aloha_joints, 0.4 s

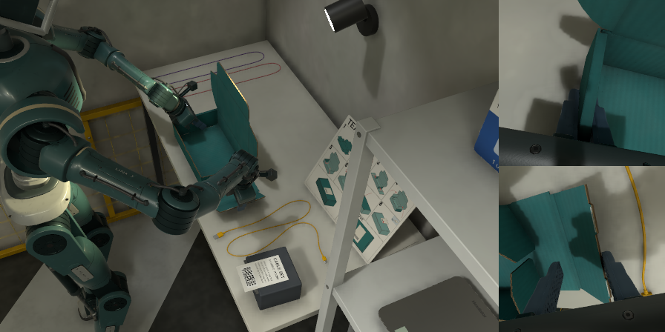R joints 69 46 -96 84 91 -58 34, 483 -221 867, 0 27 -96, 0 -96 -27, 48. L joints 44 35 -79 98 15 -66 75, 503 142 841, 59 2 -81, 3 -100 0, 9. Torso joints 493. Base. Camera 124 -1141 2072, 27 62 -73, 92 -40 0
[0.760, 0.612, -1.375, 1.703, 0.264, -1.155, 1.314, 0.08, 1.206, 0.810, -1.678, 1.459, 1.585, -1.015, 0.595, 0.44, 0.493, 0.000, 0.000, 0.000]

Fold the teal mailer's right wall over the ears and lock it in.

[0.740, 0.598, -1.384, 1.676, 0.213, -1.137, 1.345, 0.06, 1.284, 0.708, -1.755, 1.497, 1.474, -1.088, 0.801, 0.30, 0.493, 0.000, 0.000, 0.000]
